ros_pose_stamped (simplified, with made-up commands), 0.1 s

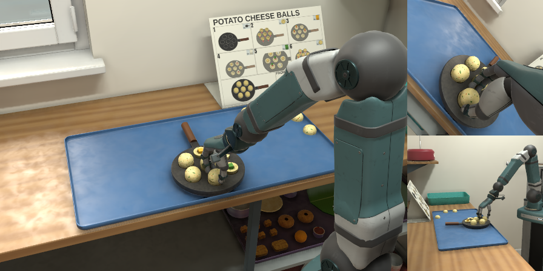R 456 -181 55, 0 0 -100, 89 -45 0, 35, tips 15 21 124, 24 71 125, 7 71 125. Base. Camera -2 562 775, 46 -68 -57, -83 -56 1
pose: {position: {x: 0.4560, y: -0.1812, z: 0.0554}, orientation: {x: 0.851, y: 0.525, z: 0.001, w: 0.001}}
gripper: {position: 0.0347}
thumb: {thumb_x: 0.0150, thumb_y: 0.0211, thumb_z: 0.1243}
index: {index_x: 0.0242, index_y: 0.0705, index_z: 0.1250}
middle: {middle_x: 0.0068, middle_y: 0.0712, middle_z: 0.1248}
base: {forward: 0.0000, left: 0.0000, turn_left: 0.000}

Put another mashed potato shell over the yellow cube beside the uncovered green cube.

gripper: {position: 0.0331}
thumb: {thumb_x: 0.0150, thumb_y: 0.0201, thumb_z: 0.1243}
index: {index_x: 0.0242, index_y: 0.0695, index_z: 0.1250}
middle: {middle_x: 0.0068, middle_y: 0.0702, middle_z: 0.1248}
